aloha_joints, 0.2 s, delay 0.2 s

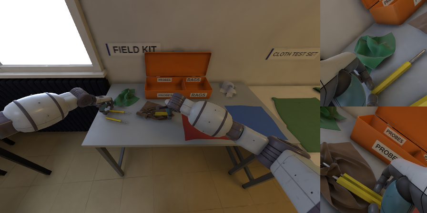R joints 69 33 -63 104 24 -77 58, 739 -60 825, 0 0 -100, 100 4 0, 12, tips 24 34 134, 26 79 136, 8 55 81. L joints 82 62 -77 92 62 -40 21, 772 373 824, 0 0 -100, -96 29 0, 2, tips 24 -41 133, 27 -71 135, 9 -56 79. Torso joints 482. Base. Head 0 45. Camera 196 0 1448, 71 0 -71, 0 -100 0
[1.425, 1.078, -1.348, 1.614, 1.078, -0.706, 0.373, 0.02, 0.024, -0.041, 0.133, 0.027, -0.071, 0.135, 0.009, -0.056, 0.079, 1.203, 0.583, -1.097, 1.807, 0.420, -1.343, 1.018, 0.10, 0.024, 0.034, 0.134, 0.026, 0.079, 0.136, 0.008, 0.055, 0.081, 0.482, 0.000, 0.000, 0.000, 0.001, 0.786]

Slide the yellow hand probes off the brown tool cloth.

[1.423, 1.087, -1.347, 1.617, 1.076, -0.704, 0.380, 0.00, 0.024, -0.044, 0.132, 0.028, -0.067, 0.133, 0.009, -0.056, 0.078, 1.203, 0.583, -1.097, 1.807, 0.421, -1.343, 1.018, 0.00, 0.024, 0.038, 0.132, 0.027, 0.075, 0.134, 0.008, 0.055, 0.081, 0.482, 0.000, 0.000, 0.000, 0.001, 0.786]
